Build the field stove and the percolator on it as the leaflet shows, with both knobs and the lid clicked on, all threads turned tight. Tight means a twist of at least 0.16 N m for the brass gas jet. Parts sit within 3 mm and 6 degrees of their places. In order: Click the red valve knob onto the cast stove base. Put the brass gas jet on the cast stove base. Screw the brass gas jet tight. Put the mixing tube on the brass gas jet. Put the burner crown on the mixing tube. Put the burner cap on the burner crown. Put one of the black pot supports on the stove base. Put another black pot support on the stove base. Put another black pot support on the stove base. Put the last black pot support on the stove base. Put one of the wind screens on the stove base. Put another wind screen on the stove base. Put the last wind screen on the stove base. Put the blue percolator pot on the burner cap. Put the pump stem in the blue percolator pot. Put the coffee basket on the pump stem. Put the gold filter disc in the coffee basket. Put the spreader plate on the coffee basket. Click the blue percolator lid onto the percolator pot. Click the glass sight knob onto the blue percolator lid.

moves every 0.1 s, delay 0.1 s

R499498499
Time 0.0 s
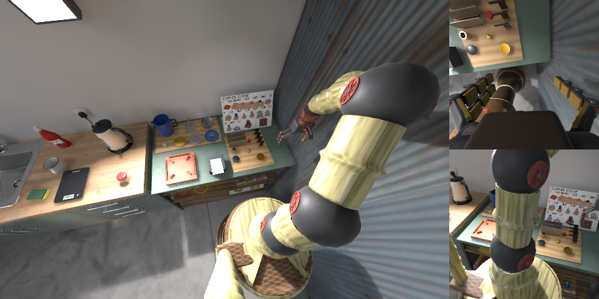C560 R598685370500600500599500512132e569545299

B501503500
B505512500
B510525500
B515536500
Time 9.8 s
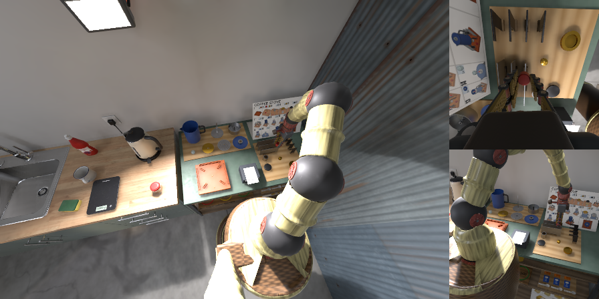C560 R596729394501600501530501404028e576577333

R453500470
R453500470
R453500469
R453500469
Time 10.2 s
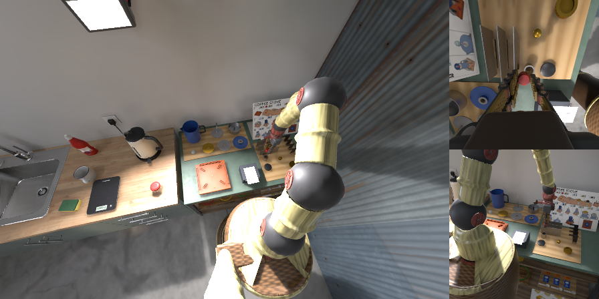C560 R576729381501600501530500404028e565570328

R453500469
R453501469
R453501470
R453501470
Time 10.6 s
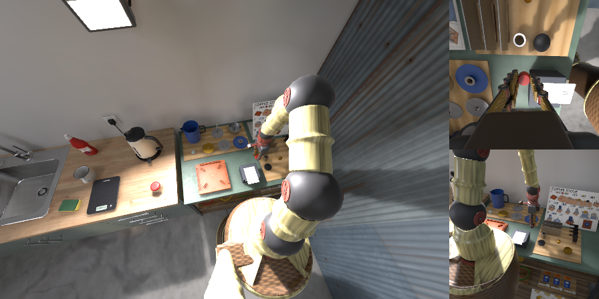C560 R557730368501600501530500404028e554566324

R453500469
R453500469
R454500470
R454501469
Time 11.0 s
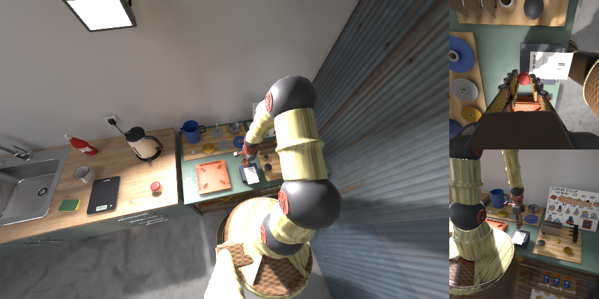C560 R537731355501600501530500404028e541564319

R454501469
R454500470
R453500470
R453501469
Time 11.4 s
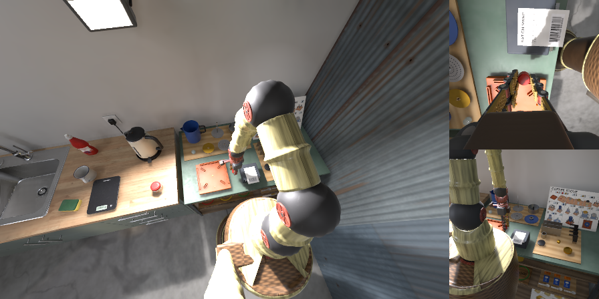C560 R517731342501600501530500404028e527563313

R454502469
R458505472
R463509476
R471515481
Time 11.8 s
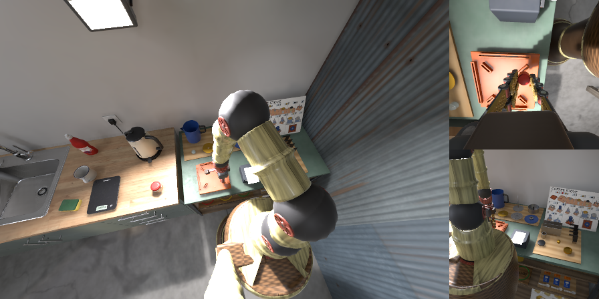C560 R498733329501600501530500405028e514564306

R479519486
R488520492
R496518496
R500510499
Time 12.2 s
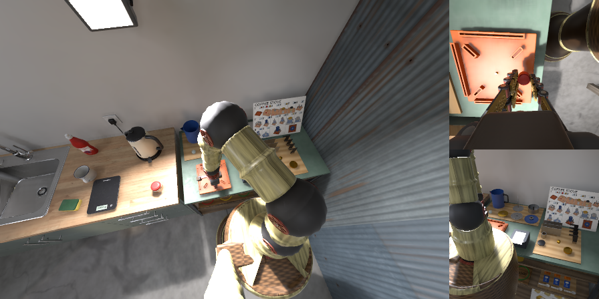C560 R489741323501600500530500405028e504570306

R501502499
hold
hold
hold
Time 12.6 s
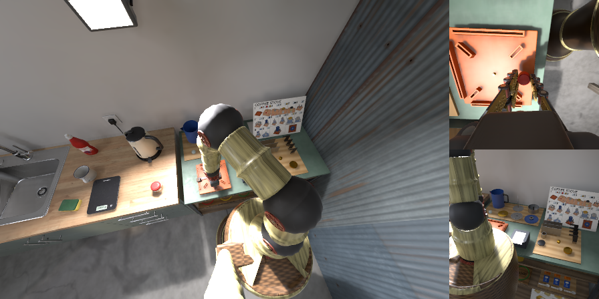C560 R488744323500600500530500404028e503573307

hold
R502499500
hold
R502498500
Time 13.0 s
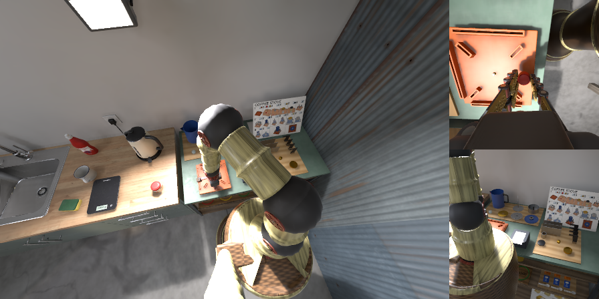C560 R488744323500600500530500405028e503573307

hold
hold
R501499499
R501501498
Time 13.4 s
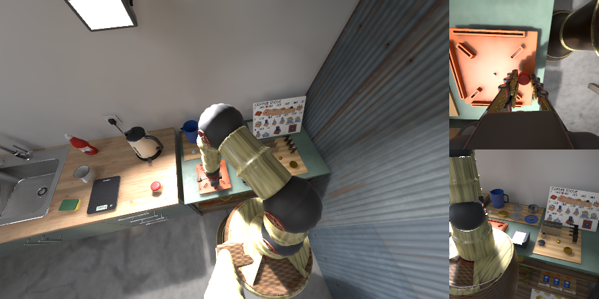C560 R488744323500600500530500404028e503573307

R500505496
R499507495
R499507496
R500505498
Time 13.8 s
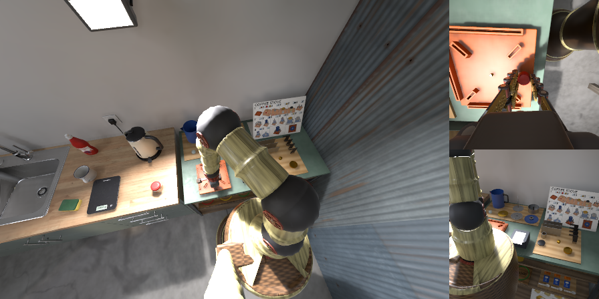C560 R488746322501600500530500404028e501575307

R501502499500500501500
hold
hold
hold
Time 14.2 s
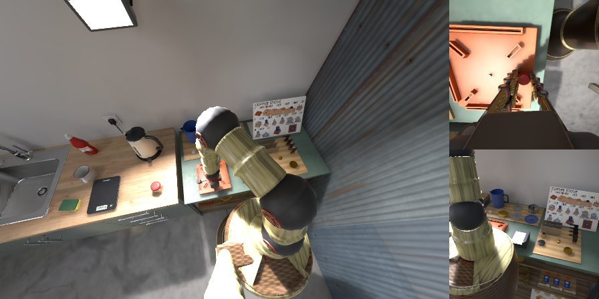C560 R488748322500600500530500404028e501576308

R501501499
R501503499500500500510
R501503499500500500509
hold
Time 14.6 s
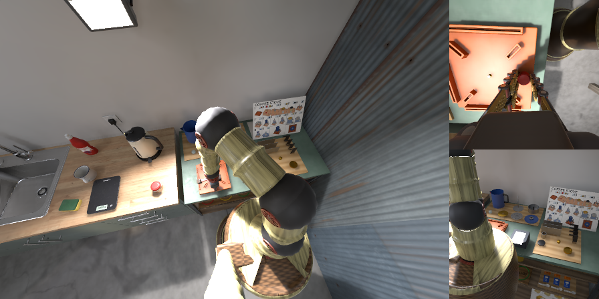C560 R488748322500600500530500404028e500577309

hold
hold
hold
R501497500
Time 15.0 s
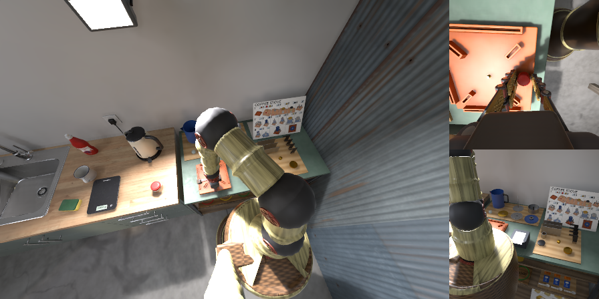C560 R488749322500600500530500404037e500578309

R502492499
R502486499
R501484500
R501486499
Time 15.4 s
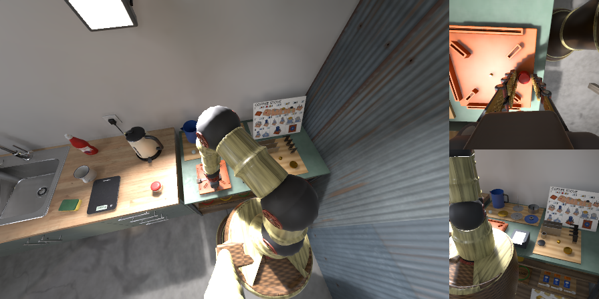C560 R488746322500600500530500404037e501575308

R501491500
hold
R501499499
R501499499500500500471
